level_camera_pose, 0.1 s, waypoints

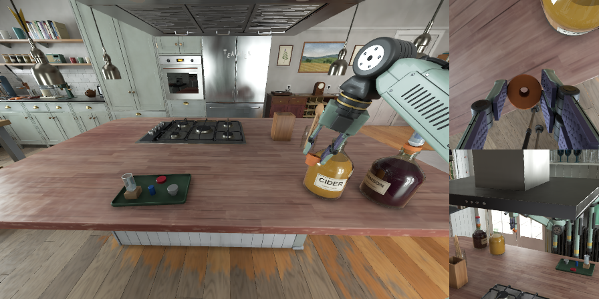R 277 221 395, -13 97 21, 84 22 -49, 38. Base. Head 21 28. Camera 443, 0 47 88, 100 0 0
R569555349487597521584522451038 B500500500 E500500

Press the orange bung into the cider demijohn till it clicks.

R575550354496597524585517449029 E499500
